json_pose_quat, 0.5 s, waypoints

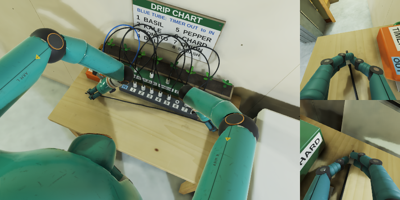R 520 -313 740, 3 -70 -71, -90 -33 29, 6, tips 0 -11 146, 12 9 147, -12 15 147. L 437 264 760, -20 68 -70, 96 -1 -28, 0, tips 0 8 145, 12 1 143, -12 -15 147. Base. Camera 91 -140 1567, 45 15 -88, 38 -92 3
{"right": {"position": [0.520, -0.313, 0.740], "rotation": [0.315, 0.787, -0.485, 0.215], "gripper": 0.006, "thumb": [0.000, -0.011, 0.146], "index": [0.012, 0.009, 0.147], "middle": [-0.012, 0.015, 0.147]}, "left": {"position": [0.437, 0.264, 0.760], "rotation": [0.349, -0.692, -0.611, -0.162], "gripper": 0.000, "thumb": [0.000, 0.008, 0.145], "index": [0.012, 0.001, 0.143], "middle": [-0.012, -0.015, 0.147]}, "base": [0.000, 0.000, 0.000]}

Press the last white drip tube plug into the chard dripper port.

{"right": {"position": [0.520, -0.312, 0.748], "gripper": 0.000, "thumb": [0.000, 0.015, 0.131], "index": [0.012, -0.010, 0.137], "middle": [-0.012, -0.007, 0.136]}, "left": {"position": [0.437, 0.264, 0.759], "thumb": [0.000, -0.002, 0.140], "index": [0.012, 0.002, 0.142], "middle": [-0.012, 0.003, 0.140]}}
